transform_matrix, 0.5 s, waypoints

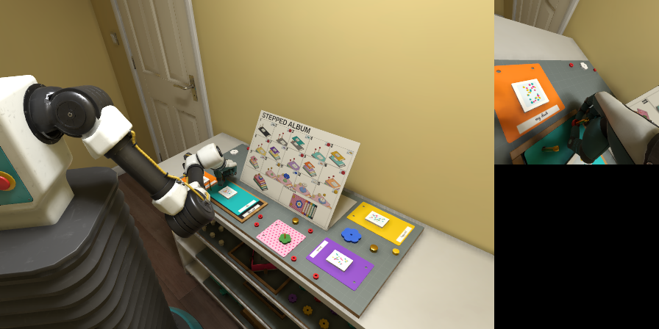R 378 -422 831, 0 -1 -100, 94 -35 1, 3, tips 18 33 106, 19 59 108, 7 44 66, -10 42 59, -22 41 53. Base. Camera -600 -509 1558, 83 -1 -56, -7 -99 -8
matrix: 0.346 0.938 0.004 0.378 0.938 -0.346 -0.005 -0.422 -0.003 0.006 -1.000 0.831; gripper: 0.003; thumb: 0.018 0.033 0.106; index: 0.019 0.059 0.108; middle: 0.007 0.044 0.066; ring: -0.010 0.042 0.059; little: -0.022 0.041 0.053
base: 0.000 0.000 0.000

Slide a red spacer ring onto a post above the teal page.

matrix: 0.347 0.938 -0.005 0.378 0.938 -0.347 -0.004 -0.422 -0.006 -0.003 -1.000 0.823; gripper: 0.001; thumb: 0.018 0.035 0.105; index: 0.019 0.055 0.106; ring: -0.010 0.041 0.059; little: -0.021 0.041 0.053
base: 0.000 0.000 0.001
